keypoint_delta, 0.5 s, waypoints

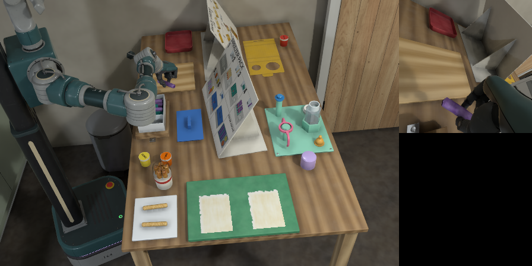R -230 1092 1406, 0 100 1, 56 -1 83, 6, tips 15 32 124, 16 61 125, 7 44 65, -10 41 58, -22 41 52. Base. Camera 1995, -6 71 71, 100 8 0

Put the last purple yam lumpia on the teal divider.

R454501409513500500488500498t501507498i501494498m500500500r500500500l500500500
